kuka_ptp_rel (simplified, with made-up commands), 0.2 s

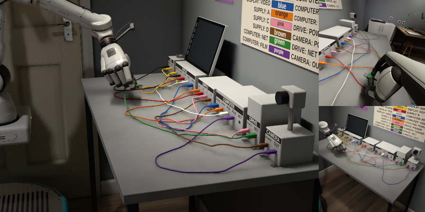R joints 10 4 113 -66 61 111, 599 -229 853, 41 -7 -91, -20 -98 -1, 0, tips 27 51 154, 26 82 156, 9 64 89, -14 61 79, -31 59 72. Torso joints 290. Base. Camera 279 -1885 1327, 23 92 -31, 97 -25 -1

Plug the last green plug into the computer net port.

PTP_REL {A1 -1.08, A2 4.49, A3 -5.54, A4 -1.90, A5 8.48, A6 3.16}
